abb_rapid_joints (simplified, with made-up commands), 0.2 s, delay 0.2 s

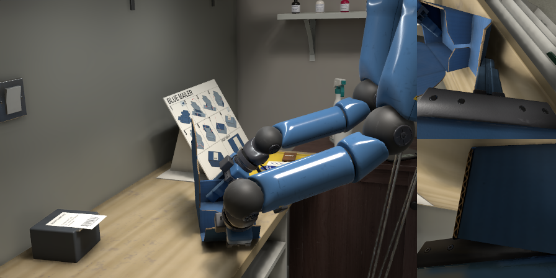R joints -21 -1 80 -30 -41 23, 551 -114 27, 71 -8 -70, -14 96 -25, 27. L joints 21 10 68 47 -91 -16, 479 197 41, 13 -74 -66, -11 65 -75, 0. Torso joints 816. Base. Camera 427 1293 541, 9 -97 -25, -100 -8 -3
T_ROB_R: MoveAbsJ [-20.6,-0.6,79.7,-29.8,-41.1,22.5], v10, fine, tool0;
T_ROB_R: g_MoveTo 27.2;
T_ROB_L: MoveAbsJ [21.2,10.0,68.0,47.1,-90.7,-16.4], v10, fine, tool0;
T_ROB_L: g_MoveTo 0.0;
Set_torso [816.2];
Set_base [0.0,0.0,0.0];

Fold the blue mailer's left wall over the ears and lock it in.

T_ROB_R: MoveAbsJ [-20.3,0.1,75.4,-34.5,-36.8,28.0], v100, fine, tool0;
T_ROB_R: g_MoveTo 25.3;
T_ROB_L: MoveAbsJ [20.7,10.8,64.9,49.7,-89.4,-18.0], v80, fine, tool0;
T_ROB_L: g_MoveTo 43.6;
Set_torso [814.7];
Set_base [0.0,0.1,-0.1];
